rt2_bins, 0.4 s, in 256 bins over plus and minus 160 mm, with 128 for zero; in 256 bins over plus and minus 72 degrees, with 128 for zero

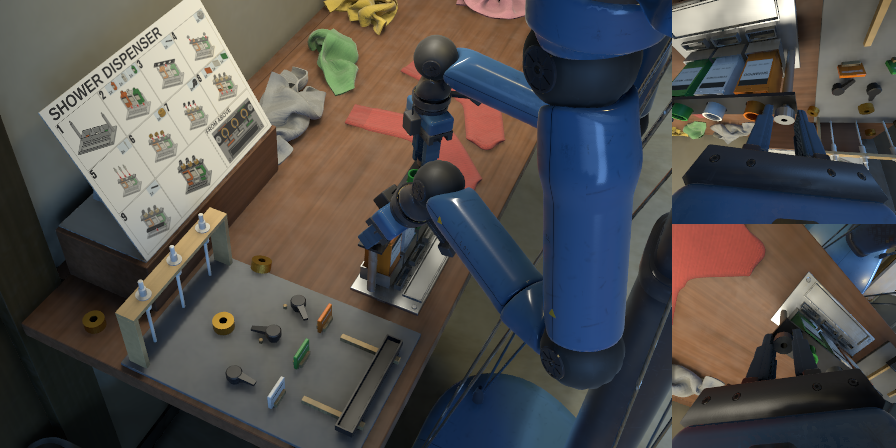R 358 -162 951, -1 0 -100, -77 64 0, 26. L 353 64 955, 50 -18 -85, 33 94 0, 32. Base. Camera -10 925 1910, 32 -63 -71, -89 -46 1

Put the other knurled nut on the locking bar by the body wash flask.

0 128 128 128 128 128 128 255 129 128 129 136 149 129 170 128 128 128
